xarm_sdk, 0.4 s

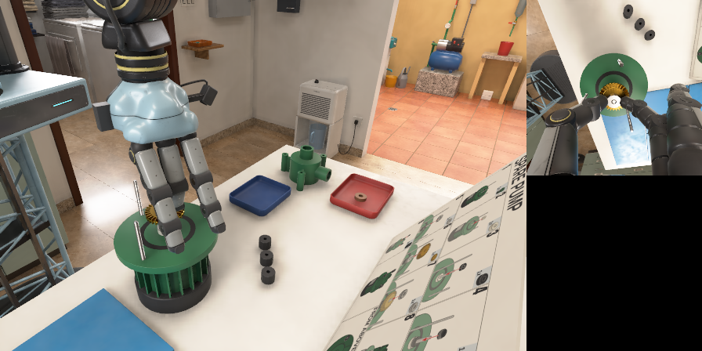R 622 -82 189, 0 -1 -100, 87 -49 0, 20, tips 0 -23 175, 30 102 174, 0 20 178, -30 100 175. Base. Camera 896 -412 467, -29 81 -51, 94 35 3
arm.set_servo_cartesian([621.8, -81.5, 188.8, 179.8, 0.2, 60.6])
arm.set_gripper_position(112)
arm.move_thumb(0.0, -23.2, 175.2)
arm.move_index(30.3, 101.7, 174.1)
arm.move_middle(0.0, 20.1, 178.0)
arm.move_ring(-30.3, 99.6, 174.8)
base.move(0.0, 0.0, 0.0)

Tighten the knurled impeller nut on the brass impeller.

arm.set_servo_cartesian([620.9, -81.2, 188.9, 179.5, 0.5, 15.6])
arm.set_gripper_position(28)
arm.move_thumb(0.0, -13.7, 171.9)
arm.move_index(30.3, 107.6, 169.8)
arm.move_middle(0.0, 5.3, 171.9)
arm.move_ring(-30.3, 99.4, 175.0)
base.move(0.0, -0.1, 0.0)
